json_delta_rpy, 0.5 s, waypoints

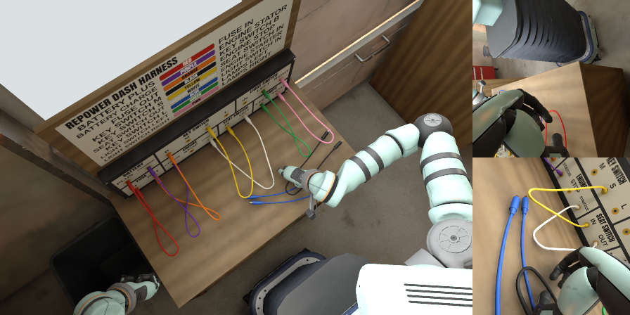R 432 -140 3, 5 -17 -98, 95 30 0, 10, tips 15 23 91, 15 56 92, 6 36 63. L 445 344 144, 60 3 -80, 52 74 42, 10, tips 14 -23 90, 14 -56 91, 5 -36 63. Base. Camera 302 155 1075, 25 -18 -95, -59 -81 0

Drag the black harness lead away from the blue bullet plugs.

{"right": {"position": {"x": 0.3, "y": -0.3, "z": -6.4}, "rotation": {"roll": 0.0, "pitch": 0.0, "yaw": 0.1}, "thumb": {"thumb_x": -0.1, "thumb_y": 0.1, "thumb_z": 0.0}, "middle": {"middle_x": 0.0, "middle_y": 0.0, "middle_z": 0.1}}, "left": {"position": {"x": -0.3, "y": -0.2, "z": 0.1}, "rotation": {"roll": 0.0, "pitch": -0.1, "yaw": 0.0}, "thumb": {"thumb_x": -0.3, "thumb_y": -0.4, "thumb_z": -0.2}, "index": {"index_x": -0.5, "index_y": -0.1, "index_z": 0.0}, "middle": {"middle_x": -0.4, "middle_y": -0.1, "middle_z": 0.0}}, "base": {"forward": 0.1, "left": 0.0, "turn_left": 0.0}}
